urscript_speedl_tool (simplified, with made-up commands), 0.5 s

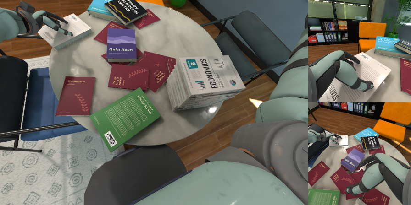R 38 97 313, -39 77 -51, -26 44 86, 41, tips 13 3 104, 13 75 105, 5 37 63. L -319 358 455, 65 68 34, 47 0 -88, 41, tips 15 -5 105, 14 -79 105, 5 -37 62. Base. Head -24 49. Camera 1137, 13 92 36, 99 -14 0

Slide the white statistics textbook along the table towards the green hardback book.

right: speedl(in_tool([0.000, -0.001, 0.000, 0.00, 0.00, 0.00]), a=5)
right: rq_move(124)
right: set_thumb([0.000, 0.000, 0.000])
right: set_index([0.000, 0.000, 0.000])
right: set_middle([0.000, 0.000, 0.000])
left: speedl(in_tool([-0.014, 0.073, -0.012, -0.13, 0.00, 0.12]), a=5)
left: rq_move(189)
left: set_thumb([0.005, -0.034, -0.001])
left: set_index([0.006, 0.030, 0.001])
left: set_middle([0.000, 0.000, -0.004])
set_base([0.000, 0.000, 0.000])
set_head([0.00, 0.00])
